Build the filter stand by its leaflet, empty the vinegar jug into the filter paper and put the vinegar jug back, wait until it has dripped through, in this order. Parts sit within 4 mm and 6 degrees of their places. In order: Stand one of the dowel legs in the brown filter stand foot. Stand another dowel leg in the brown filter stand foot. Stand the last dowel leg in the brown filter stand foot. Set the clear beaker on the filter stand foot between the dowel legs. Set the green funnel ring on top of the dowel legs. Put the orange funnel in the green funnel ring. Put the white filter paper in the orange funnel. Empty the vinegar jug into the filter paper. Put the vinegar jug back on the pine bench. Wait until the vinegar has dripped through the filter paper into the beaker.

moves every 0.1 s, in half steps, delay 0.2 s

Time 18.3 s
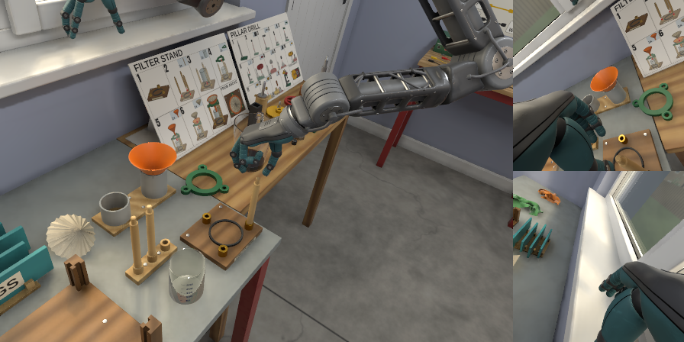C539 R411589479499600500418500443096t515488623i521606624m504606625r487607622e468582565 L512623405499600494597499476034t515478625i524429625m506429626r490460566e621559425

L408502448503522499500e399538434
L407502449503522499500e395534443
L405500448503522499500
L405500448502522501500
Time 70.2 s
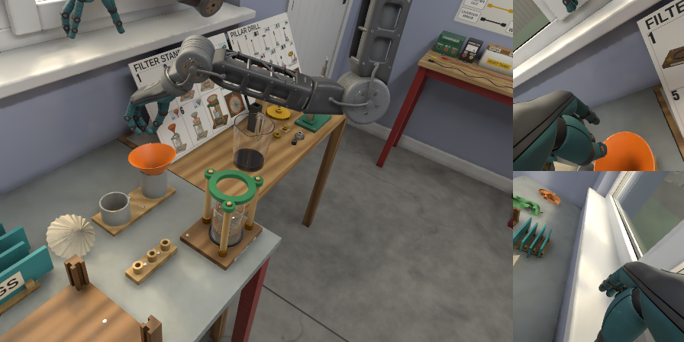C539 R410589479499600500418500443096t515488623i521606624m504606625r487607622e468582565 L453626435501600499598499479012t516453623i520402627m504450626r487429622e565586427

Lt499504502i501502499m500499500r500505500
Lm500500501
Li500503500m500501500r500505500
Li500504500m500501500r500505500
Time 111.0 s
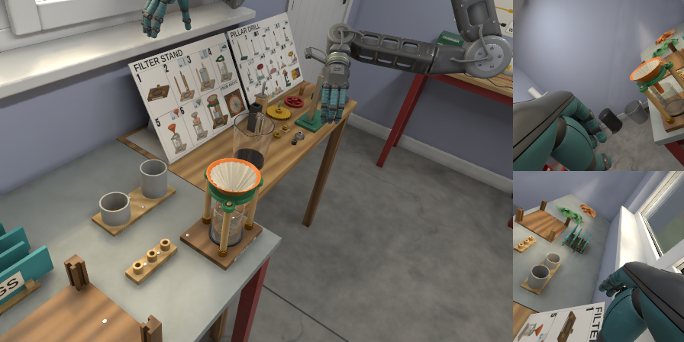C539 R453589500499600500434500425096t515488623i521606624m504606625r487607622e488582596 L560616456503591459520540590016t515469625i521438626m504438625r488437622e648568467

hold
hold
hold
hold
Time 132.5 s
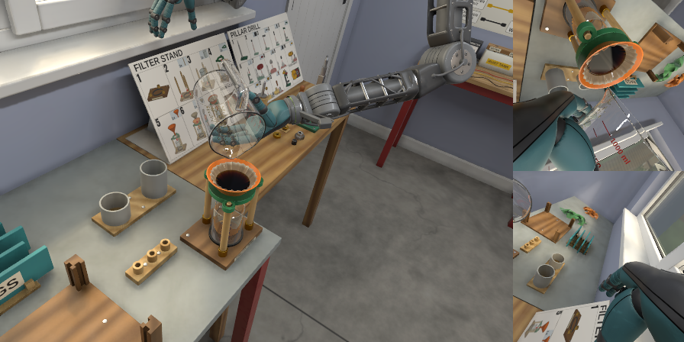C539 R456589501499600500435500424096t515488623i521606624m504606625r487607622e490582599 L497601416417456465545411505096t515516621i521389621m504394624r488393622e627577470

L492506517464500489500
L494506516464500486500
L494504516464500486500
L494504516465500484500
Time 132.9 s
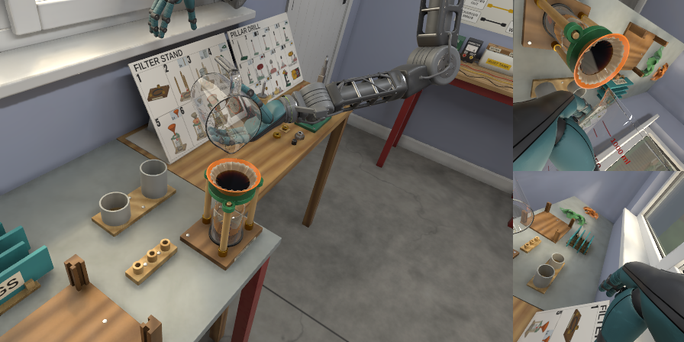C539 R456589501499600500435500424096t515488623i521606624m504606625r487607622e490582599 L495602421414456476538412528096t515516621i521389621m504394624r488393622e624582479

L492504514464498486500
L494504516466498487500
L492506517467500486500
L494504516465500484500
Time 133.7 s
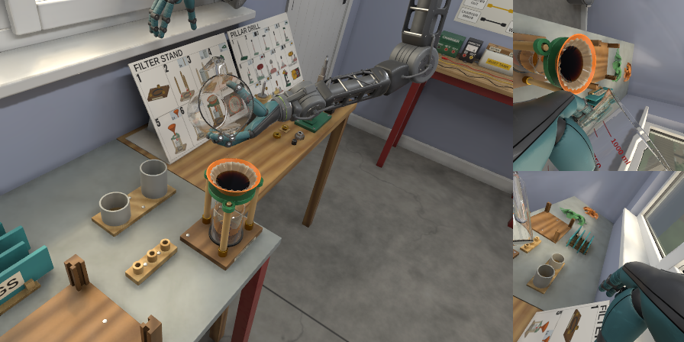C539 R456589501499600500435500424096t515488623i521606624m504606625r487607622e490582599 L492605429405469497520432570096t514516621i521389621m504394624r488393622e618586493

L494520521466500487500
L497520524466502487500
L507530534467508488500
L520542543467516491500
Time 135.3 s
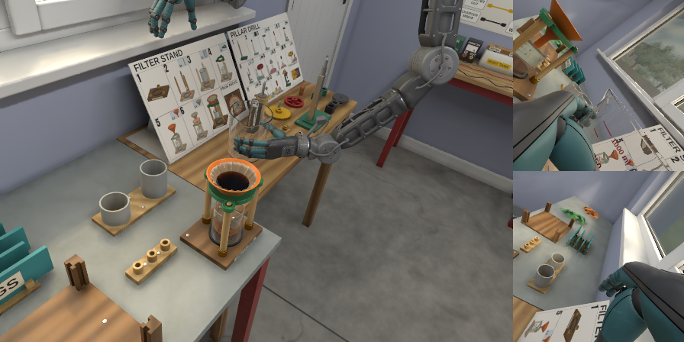C539 R456589501499600500435500424096t515488623i521606624m504606625r487607622e490582599 L515645472421502561561498579096t515516621i521389621m504394624r488393622e626582482

L499520501
hold
hold
hold
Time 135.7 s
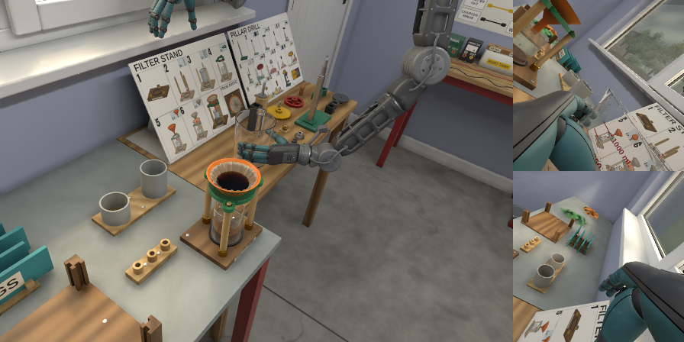C539 R456589501499600500435500424096t515488623i521606624m504606625r487607622e490582599 L518653477425506566566502575096t515516621i521389621m504394624r488393622e621583482

hold
hold
hold
hold
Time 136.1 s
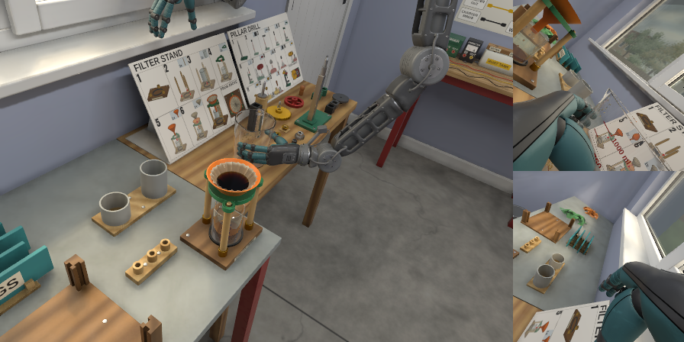C539 R456589501499600500435500424096t515488623i521606624m504606625r487607622e490582599 L518653477425506566566502575096t515516621i521389621m504394624r488393622e621583482

hold
hold
hold
hold
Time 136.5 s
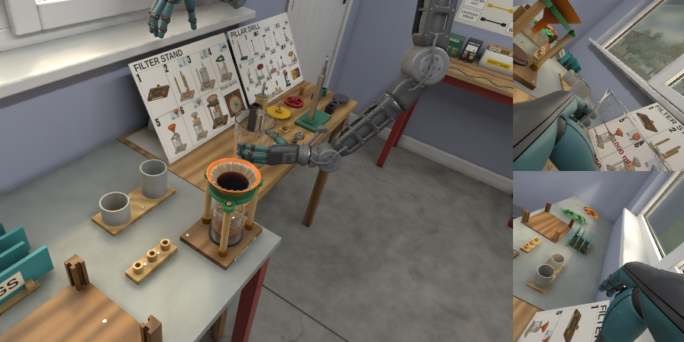C539 R456589501499600500435500424096t515488623i521606624m504606625r487607622e490582599 L518653477425506566566501575096t515516621i521389621m504394624r488393622e621583482

hold
hold
hold
hold
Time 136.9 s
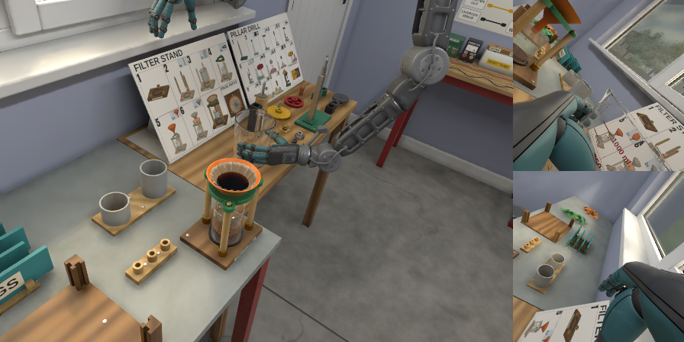C539 R456589501499600500435500424096t515488623i521606624m504606625r487607622e490582599 L518653477425506566566501575096t515516621i521389621m504394624r488393622e621583482

hold
hold
hold
hold
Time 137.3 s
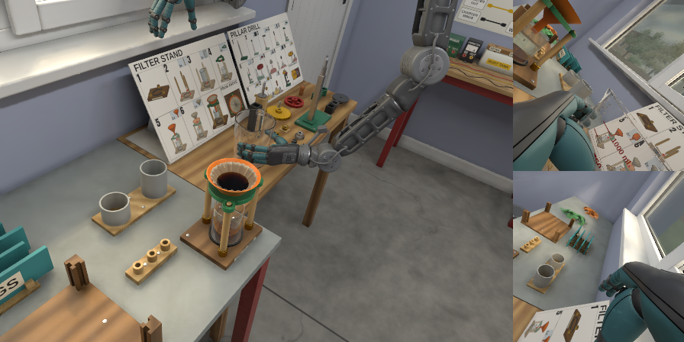C539 R456589501499600500435500424096t515488623i521606624m504606625r487607622e490582599 L518653477425506566566501575096t515516621i521389621m504394624r488393622e621583482

hold
L500506503
L500514506499500501500
L499518507
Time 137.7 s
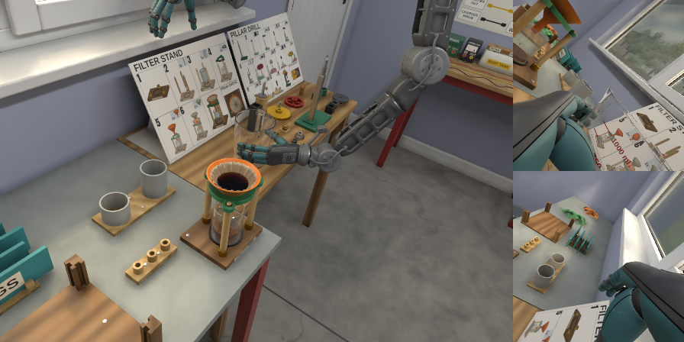C539 R456589501499600500435500424096t515488623i521606624m504606625r487607622e490582599 L518653477425506566566501575096t515516621i521389621m504394624r488393622e621583482

L497516506500500503500
L500514503
L499510501t501493502i499512504
L500506500t500497501i500504502m500501500
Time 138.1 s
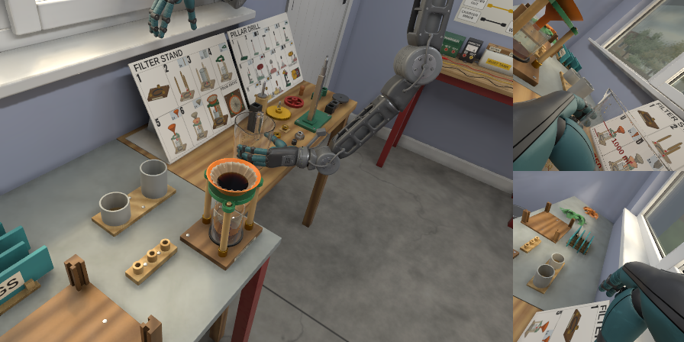C539 R456589501499600500435500424096t515488623i521606624m504606625r487607622e490582599 L518656478425506566566503575096t515516621i521389621m504394624r488393622e616584484

Lt498501499i500499499m500499499r500499499
Lt497503498i500498498m500496498r500496498
Lt497505497i500496497m500494497r500494497
Lt500508495i500491494m500489494r500488492
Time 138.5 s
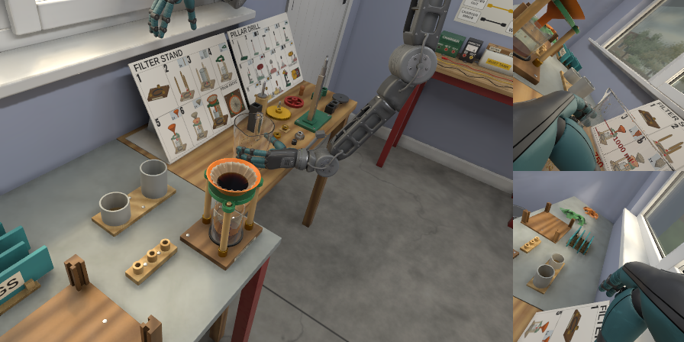C539 R456589501499600500435500424096t515488623i521606624m504606625r487607622e490582599 L518658478425505566566503575096t517517620i521387620m504394623r488393622e614584484

Lt502507496i500494496m500490495r500490493
Lt499504498i500498499
Lt499501499m500497499
hold
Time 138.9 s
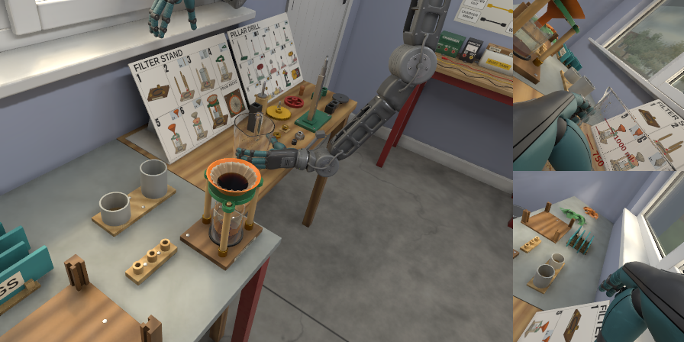C539 R456589501499600500435500424096t515488623i521606624m504606625r487607622e490582599 L518658478425505566566503575096t516525616i521380615m504383618r488382615e614584484

hold
L510500490
L521500481
L536500468
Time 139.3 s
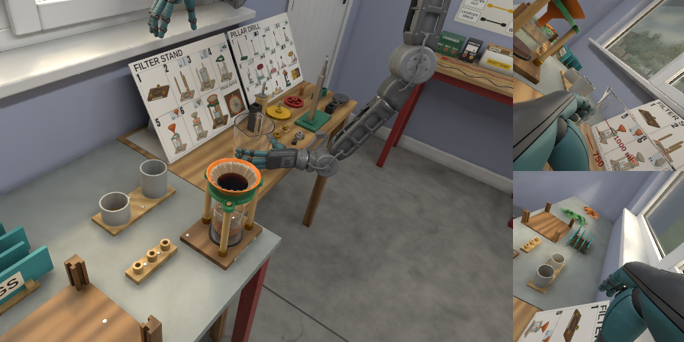C539 R456589501499600500435500424096t515488623i521606624m504606625r487607622e490582599 L518658478425505566566503575096t515526615i521380616m504380617r488379613e614584484

L545496460
L555484453
L559472451
L560462450
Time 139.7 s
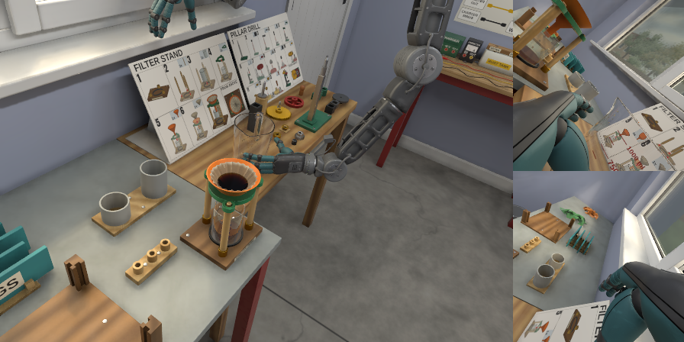C539 R456589501499600500435500424096t515488623i521606624m504606625r487607622e490582599 L525658472425505566566503575096t515526615i521381616m504380617r488379613e618583481

L556458451
L544466462
L526478475
L511490488
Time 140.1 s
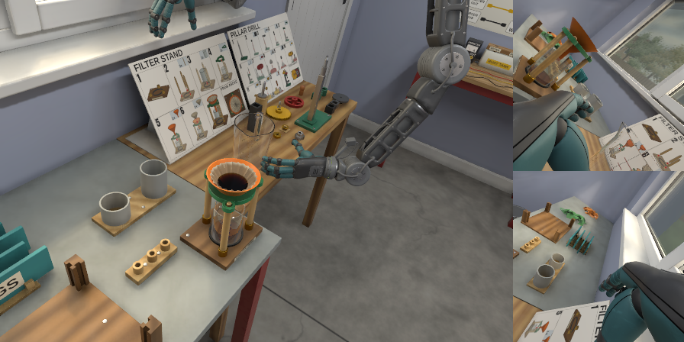C539 R456589501499600500435500424096t515488623i521606624m504606625r487607622e490582599 L537650462425506566566503575096t515526615i521381616m504380617r488379613e632579475

hold
hold
hold
hold
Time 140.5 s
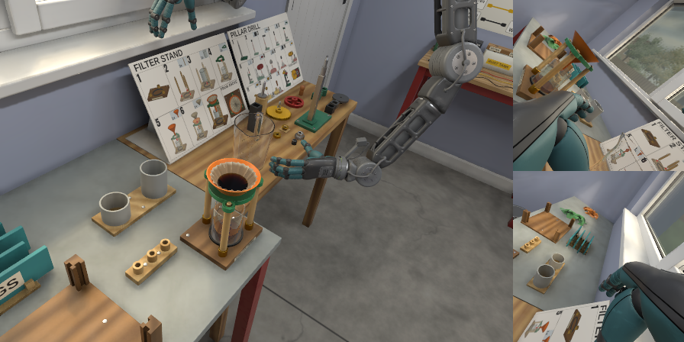C539 R456589501499600500435500424096t515488623i521606624m504606625r487607622e490582599 L541647458425506566566503575096t515526615i521381616m504380617r488379613e636577474

hold
hold
hold
hold
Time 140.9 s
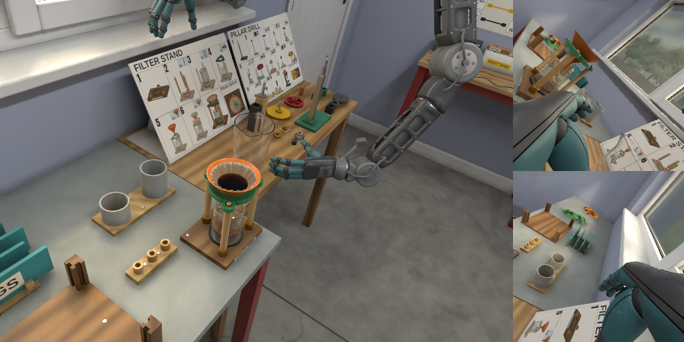C539 R456589501499600500435500424096t515488623i521606624m504606625r487607622e490582599 L541647458425505566566503575096t515526615i521381616m504380617r488379613e636577474

hold
hold
hold
hold
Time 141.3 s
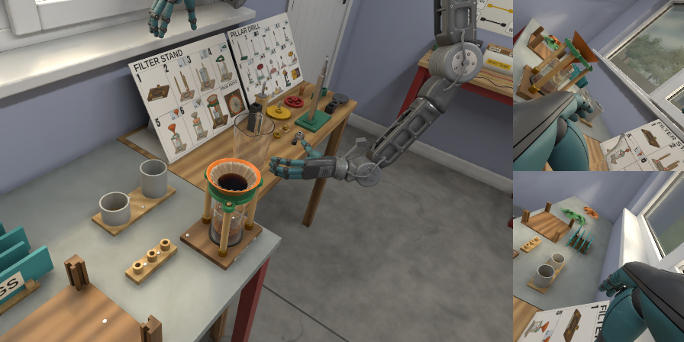C539 R456589501499600500435500424096t515488623i521606624m504606625r487607622e490582599 L541648458425505566566503575096t515526615i521381616m504380617r488379613e636577474

hold
hold
hold
hold
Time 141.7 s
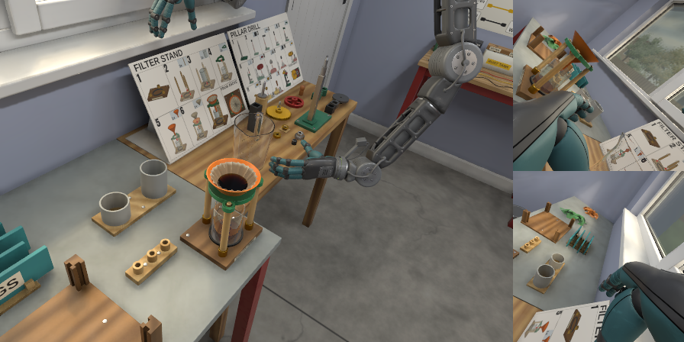C539 R456589501499600500435500424096t515488623i521606624m504606625r487607622e490582599 L541648458425505566566503575096t515526615i521381616m504380617r488379613e636577474

hold
hold
hold
hold
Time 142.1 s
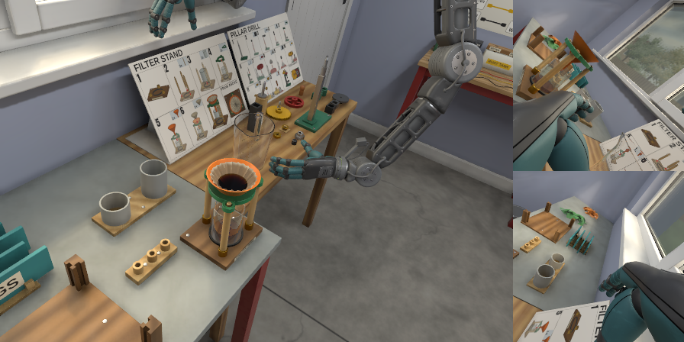C539 R456589501499600500435500424096t515488623i521606624m504606625r487607622e490582599 L541648458425505566566503575096t515526615i521381616m504380617r488379613e636577474

hold
hold
hold
hold
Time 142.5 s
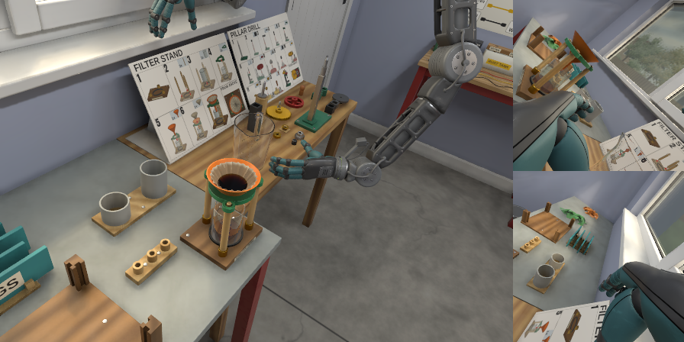C539 R456589501499600500435500424096t515488623i521606624m504606625r487607622e490582599 L541648458425505566566503575096t515526615i521381616m504380617r488379613e636577474

hold
hold
hold
hold
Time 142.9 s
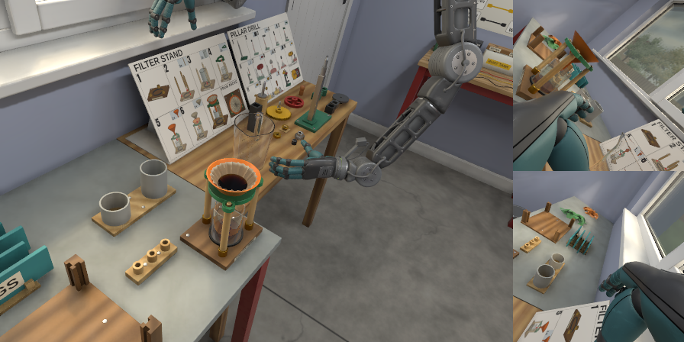C539 R456589501499600500435500424096t515488623i521606624m504606625r487607622e490582599 L541648458425505566566503575096t515526615i521381616m504380617r488379613e636577474

hold
hold
hold
hold
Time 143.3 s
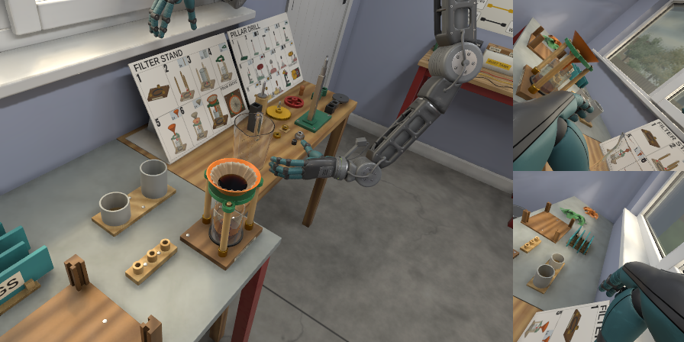C539 R456589501499600500435500424096t515488623i521606624m504606625r487607622e490582599 L541648458425505566566503575096t515526615i521381616m504380617r488379613e636577474

hold
hold
hold
hold
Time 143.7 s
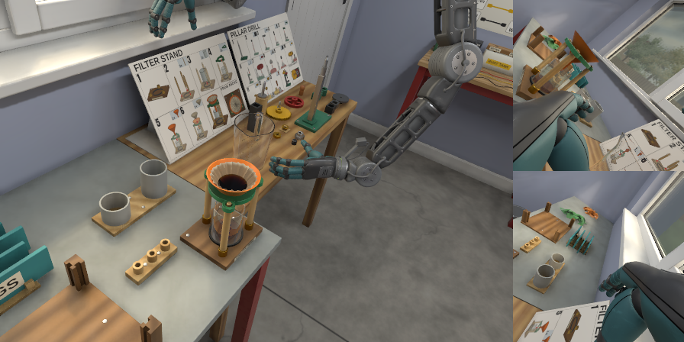C539 R456589501499600500435500424096t515488623i521606624m504606625r487607622e490582599 L541648458425505566566503575096t515526615i521381616m504380617r488379613e636577474

hold
hold
hold
hold
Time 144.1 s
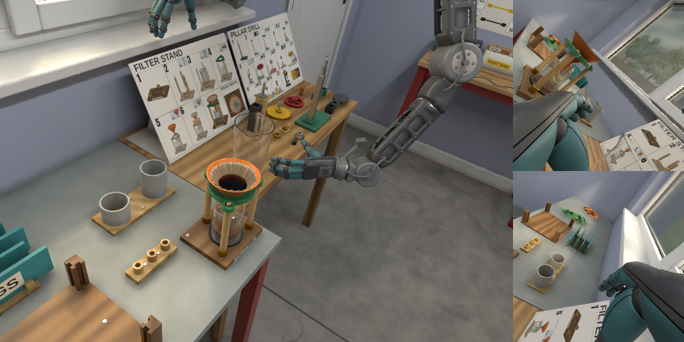C539 R456589501499600500435500424096t515488623i521606624m504606625r487607622e490582599 L541648458425505566566503575096t515526615i521381616m504380617r488379613e636577474

hold
hold
hold
hold
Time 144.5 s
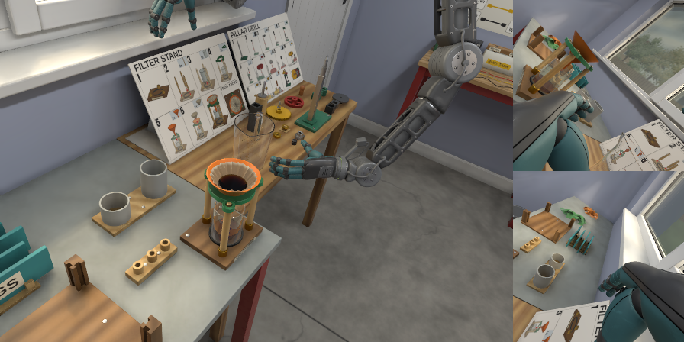C539 R456589501499600500435500424096t515488623i521606624m504606625r487607622e490582599 L541648458425505566566503575096t515526615i521381616m504380617r488379613e636577474

hold
hold
hold
hold
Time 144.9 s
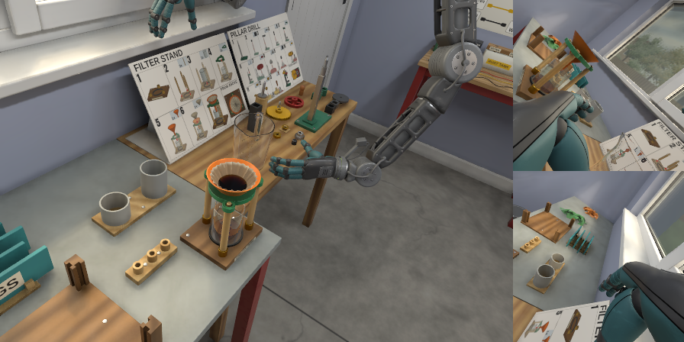C539 R456589501499600500435500424096t515488623i521606624m504606625r487607622e490582599 L541648458425505566566503575096t515526615i521381616m504380617r488379613e636577474

hold
hold
hold
hold
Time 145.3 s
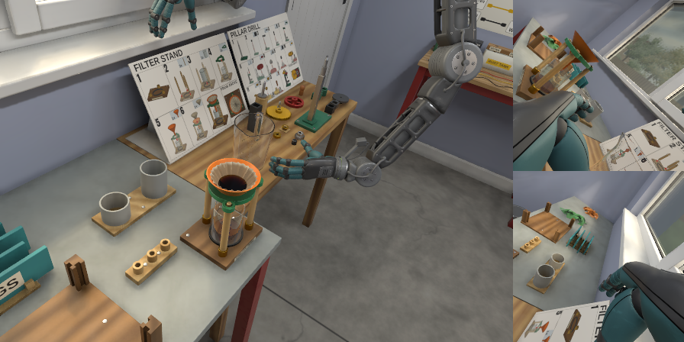C539 R456589501499600500435500424096t515488623i521606624m504606625r487607622e490582599 L541648458425505566566503575096t515526615i521381616m504380617r488379613e636577474

hold
hold
hold
hold
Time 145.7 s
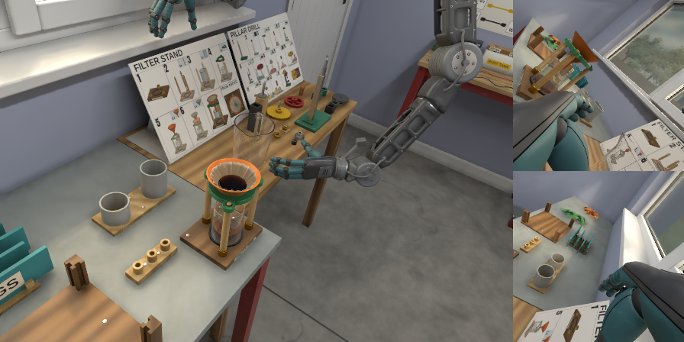C539 R456589501499600500435500424096t515488623i521606624m504606625r487607622e490582599 L541648458425505566566503575096t515526615i521381616m504380617r488379613e636577474

hold
hold
hold
hold
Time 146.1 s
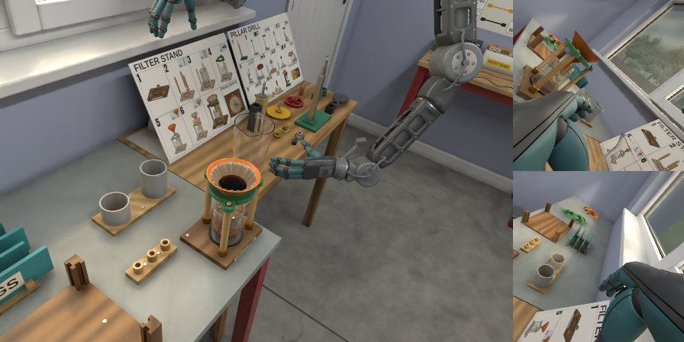C539 R456589501499600500435500424096t515488623i521606624m504606625r487607622e490582599 L541648458425505566566503575096t515526615i521381616m504380617r488379613e636577474

hold
hold
hold
hold
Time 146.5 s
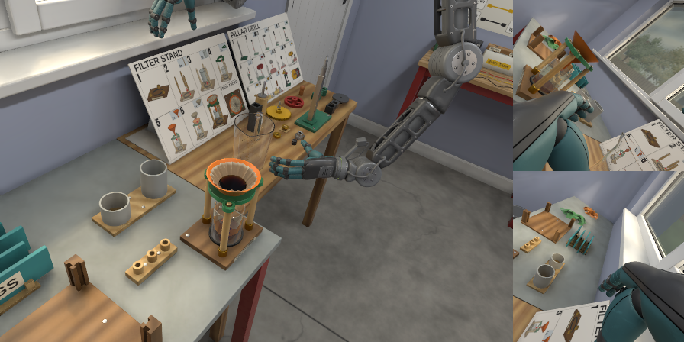C539 R456589501499600500435500424096t515488623i521606624m504606625r487607622e490582599 L541648458425505566566503575096t515526615i521381616m504380617r488379613e636577474

hold
hold
hold
hold
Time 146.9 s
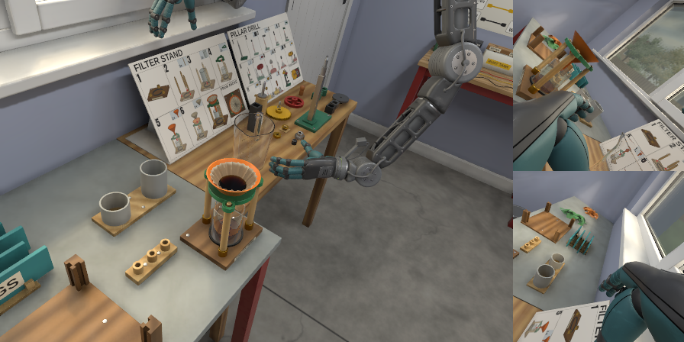C539 R456589501499600500435500424096t515488623i521606624m504606625r487607622e490582599 L541648458425505566566503575096t515526615i521381616m504380617r488379613e636577474

hold
hold
hold
hold
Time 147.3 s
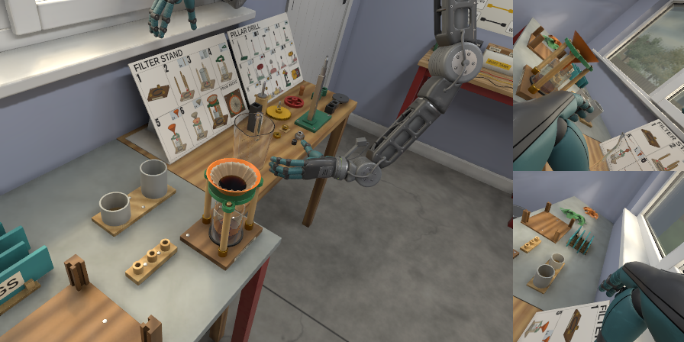C539 R456589501499600500435500424096t515488623i521606624m504606625r487607622e490582599 L541648458425505566566503575096t515526615i521381616m504380617r488379613e636577474

hold
hold
hold
hold
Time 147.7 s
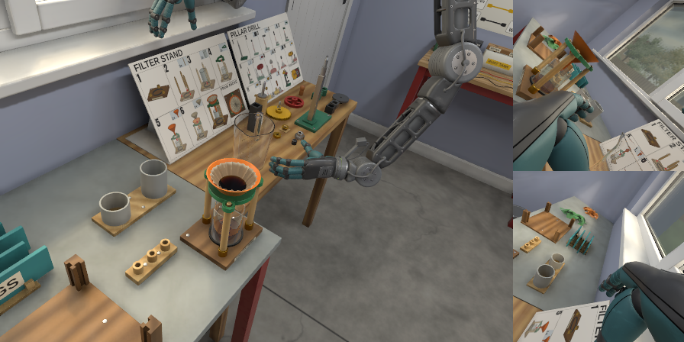C539 R456589501499600500435500424096t515488623i521606624m504606625r487607622e490582599 L541648458425505566566503575096t515526615i521381616m504380617r488379613e636577474

hold
hold
hold
hold
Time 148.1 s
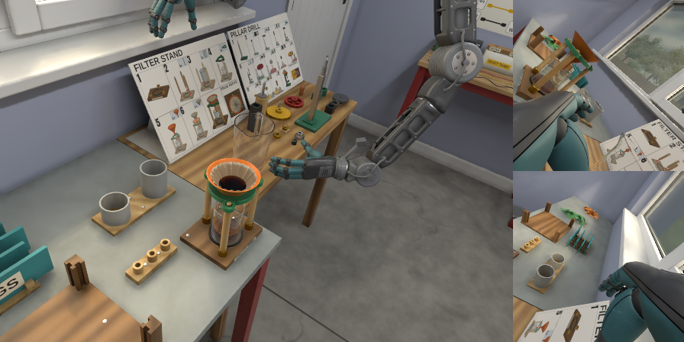C539 R456589501499600500435500424096t515488623i521606624m504606625r487607622e490582599 L541648458425505566566503575096t515526615i521381616m504380617r488379613e636577474

hold
hold
hold
hold
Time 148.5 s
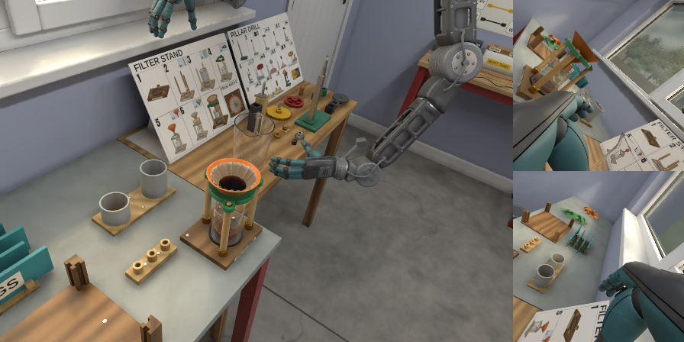C539 R456589501499600500435500424096t515488623i521606624m504606625r487607622e490582599 L541648458425505566566503575096t515526615i521381616m504380617r488379613e636577474

hold
hold
hold
hold
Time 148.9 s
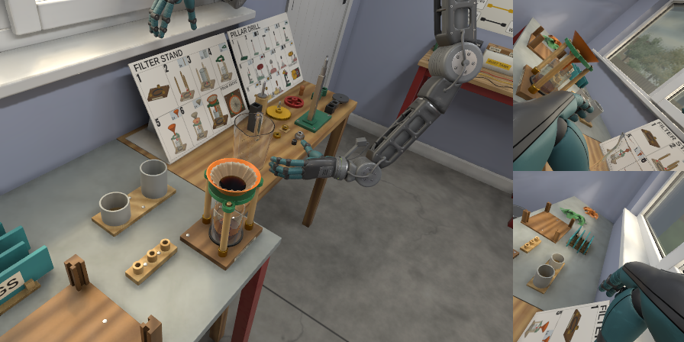C539 R456589501499600500435500424096t515488623i521606624m504606625r487607622e490582599 L541648458425505566566503575096t515526615i521381616m504380617r488379613e636577474

hold
hold
hold
hold
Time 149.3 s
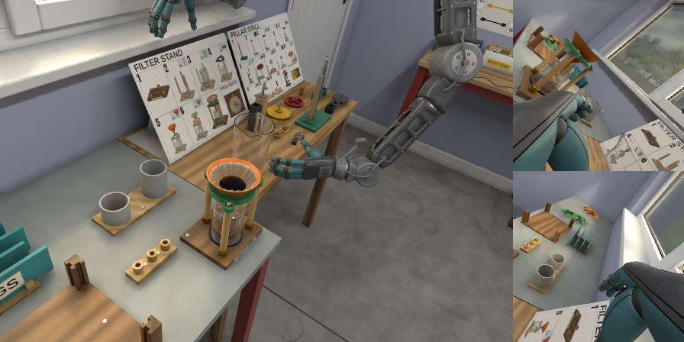C539 R456589501499600500435500424096t515488623i521606624m504606625r487607622e490582599 L541648458425505566566503575096t515526615i521381616m504380617r488379613e636577474

hold
hold
hold
hold
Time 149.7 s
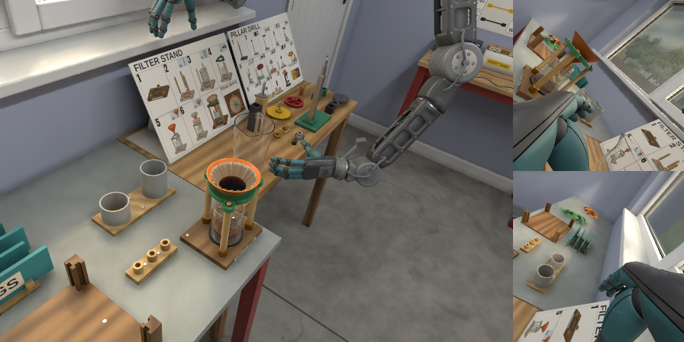C539 R456589501499600500435500424096t515488623i521606624m504606625r487607622e490582599 L541648458425505566566503575096t515526615i521381616m504380617r488379613e636577474

hold
hold
hold
hold
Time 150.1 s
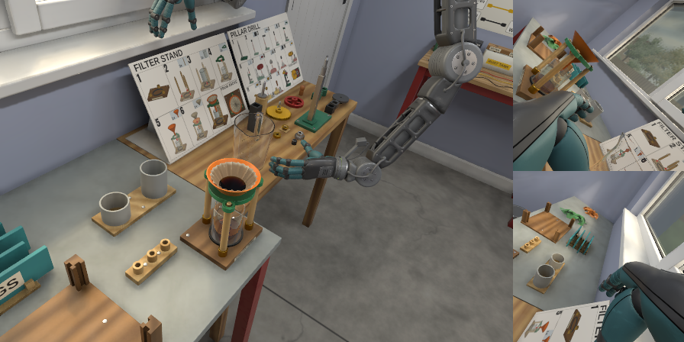C539 R456589501499600500435500424096t515488623i521606624m504606625r487607622e490582599 L541648458425505566566503575096t515526615i521381616m504380617r488379613e636577474

hold
hold
hold
hold
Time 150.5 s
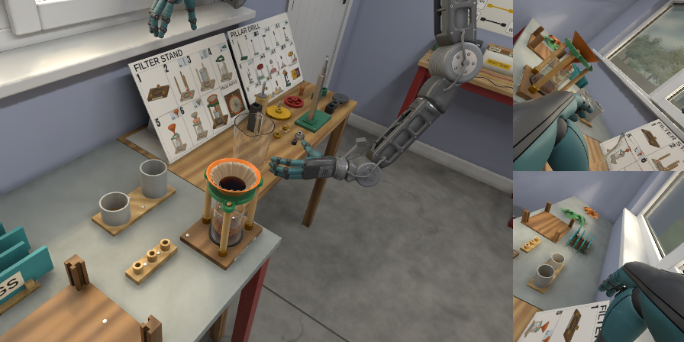C539 R456589501499600500435500424096t515488623i521606624m504606625r487607622e490582599 L541648458425505566566503575096t515526615i521381616m504380617r488379613e636577474

hold
hold
hold
hold
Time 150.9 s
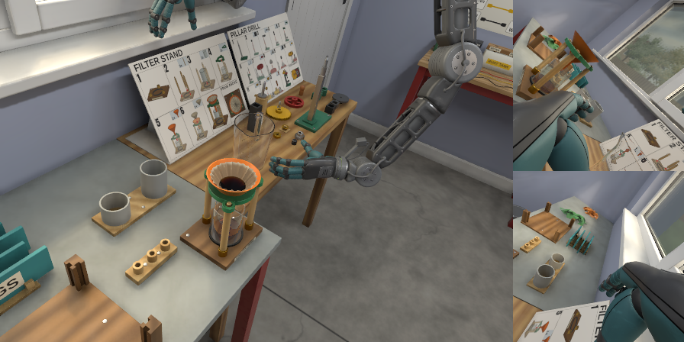C539 R456589501499600500435500424096t515488623i521606624m504606625r487607622e490582599 L541648458425505566566503575096t515526615i521381616m504380617r488379613e636577474

hold
hold
hold
hold
